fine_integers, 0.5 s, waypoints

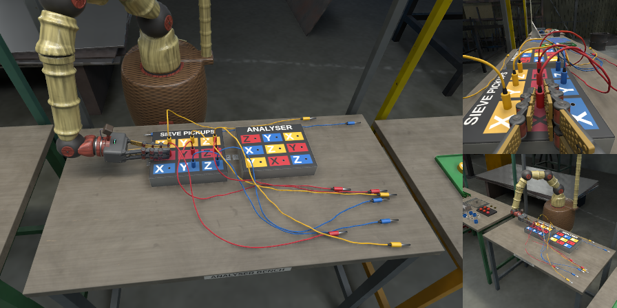R 493 21 78, 0 99 -17, 100 0 0, 13. Base. Camera 1169 145 809, -66 10 -75, 11 99 3
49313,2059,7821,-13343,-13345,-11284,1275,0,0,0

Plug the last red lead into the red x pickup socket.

49534,2236,7621,-13419,-13355,-11265,2390,15,-52,-9
